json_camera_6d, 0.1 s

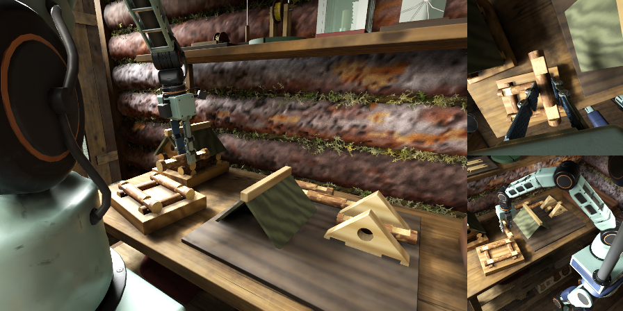R -142 -1 762, 10 91 39, 73 20 -65, 32. Base. Camera 391, -1 -96 -29
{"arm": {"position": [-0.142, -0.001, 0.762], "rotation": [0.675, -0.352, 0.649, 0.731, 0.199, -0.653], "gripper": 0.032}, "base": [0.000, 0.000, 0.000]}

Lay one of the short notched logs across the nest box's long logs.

{"arm": {"position": [-0.190, 0.004, 0.782], "rotation": [0.683, -0.349, 0.641, 0.723, 0.204, -0.660], "gripper": 0.000}, "base": [0.000, 0.000, 0.000]}
